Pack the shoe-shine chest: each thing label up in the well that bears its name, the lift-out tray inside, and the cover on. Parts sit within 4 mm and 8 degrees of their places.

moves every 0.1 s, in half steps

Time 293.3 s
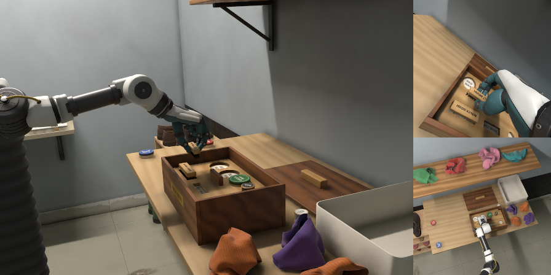C516 R486584521516599506593483533013t516531624i523560626m506559625r489543556l478542551e377548495

R511504398
R508514403
R507524410
R505532428
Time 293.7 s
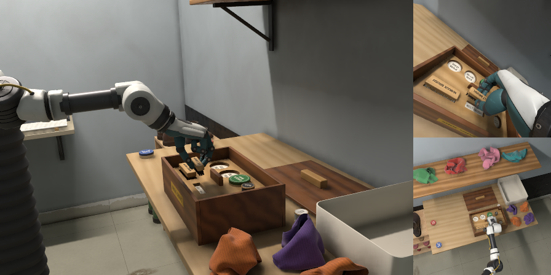C516 R489589497516599506593483532013t516531624i523560626m506559625r489543556l478542551e378540489

R502540454
R500536478
Rt500515496
R496498501
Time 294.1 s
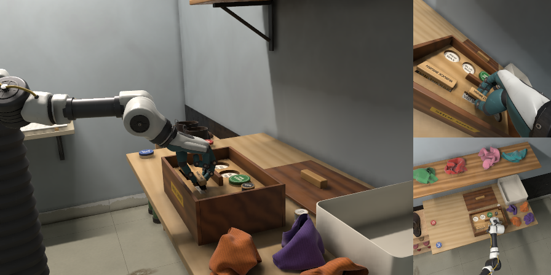C516 R490595492516599506593483532013t515531624i523560626m506559625r489543556l478542551e381541492

hold
hold
hold
hold
R495496504
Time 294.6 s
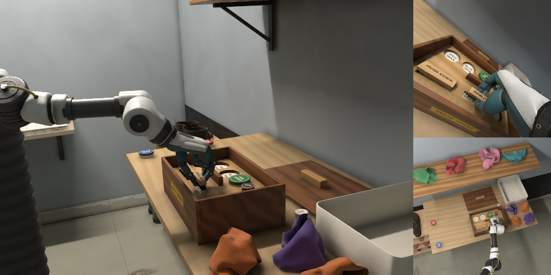C516 R490595492516599506593483532013t515531625i523560626m506559625r489543556l478542551e381541492

hold
hold
hold
R499496503496496506500
R500498506493492509500
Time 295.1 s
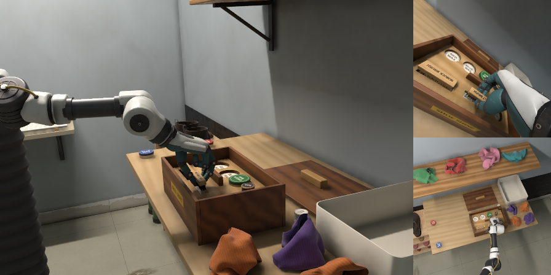C516 R489595492514599504593485534013t515531625i523560626m506559625r489543556l478542551e382541493

R498500507494494507500
R497502503
R496504501
R496508501
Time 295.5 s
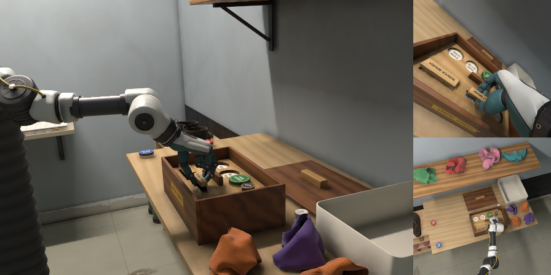C516 R490597493511599502592489537013t515531625i523560626m506559625r489543556l478542551e384541497

R496508501
R496506501
hold
hold
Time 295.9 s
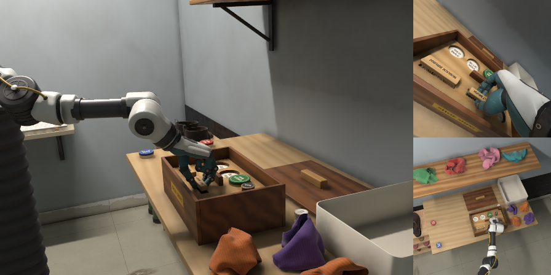C516 R490599493511599502592489536013t515531625i523560626m506559625r489543556l478542551e385541498

R494496502
hold
Rt500511497i500495499m500494498
Rt500504499i500498499m500498499
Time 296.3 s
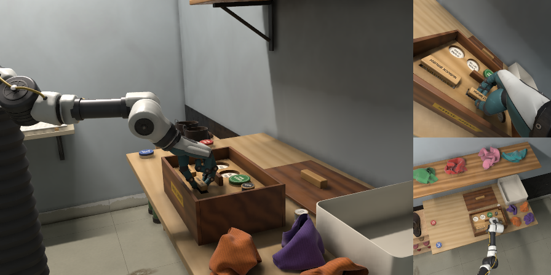C516 R490599493511599502592489536014t515531625i524560626m506559626r489543556l478542551e385541498

Rt500499500i500501500m500501500
Rt500497500i499503500m500503500
Rt500495500i499505500m500504500
hold
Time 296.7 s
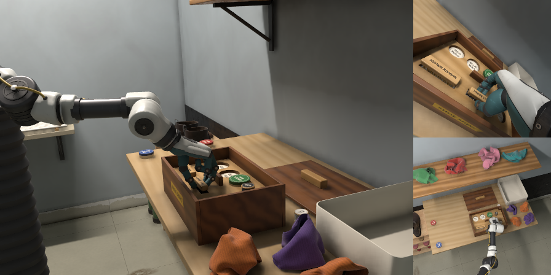C516 R490599493511599502592489536020t515529624i523564626m506563626r489543556l478542551e385541498

Rt500496500
Rt500497500
R497494503t500497500
R496484506500498500500
R493470509t500500501m500501500r500499501l500500501
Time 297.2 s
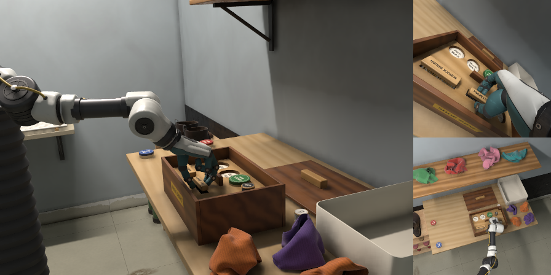C516 R490598493511599502592489537025t515525624i523566626m506564626r489543556l478542551e385541497

R486458520500494500500t500502500i501500500r500498504l501498503
R479456536500488500500r500499503l501497504
R470460558501482502500t500502500r500498506l501499503
R465466577501478502500r500499504l500500502
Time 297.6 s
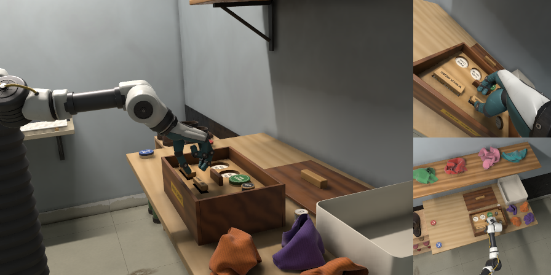C516 R486590501510599503589489544024t515527625i524566626m506565626r490541560l478540554e380540491

R459476590499474503500t500501500r500500504l500500502
R457484595499472503500r500501503
R455490598501472502500r500500502l500500502
R457494597501472502500r500500502
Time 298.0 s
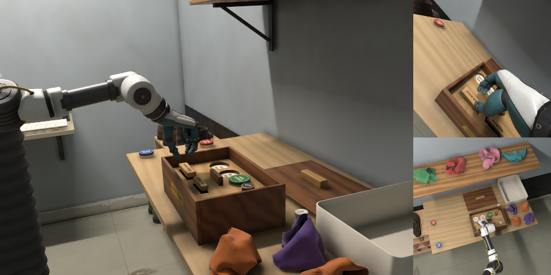C516 R477587521508600504578491562023t515528625i524566626m506565626r490541564l478540557e376542489

R457496597500472504500l501500502
R458496599499472503500r500499501
R457496597499472503500r500499501
R457496597499472503500l500500501
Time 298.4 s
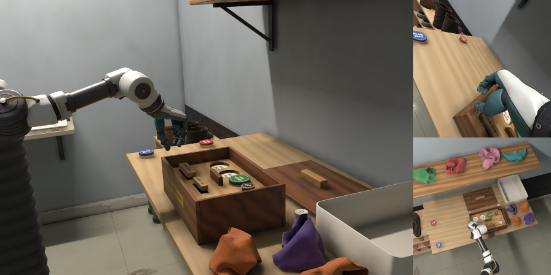C516 R468587542506600504564493577023t515528625i524566626m506565626r490540566l479540559e376550496

R458496599499470503500l500499501
R457496597498470501500
R457496597498472501500
R457496597499472503500
